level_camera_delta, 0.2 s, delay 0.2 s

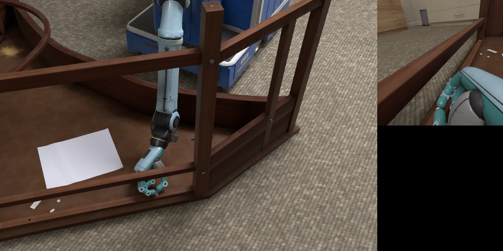R -85 1239 857, 31 77 -56, -88 1 -48, 0, tips 20 44 128, 23 66 131, 8 52 78, -11 48 70, -25 47 63. Camera 1287, 2 72 69, 100 -2 0

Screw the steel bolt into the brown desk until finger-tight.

R499500500501556501500t502515492i502487491m500502496r499502497l500501498
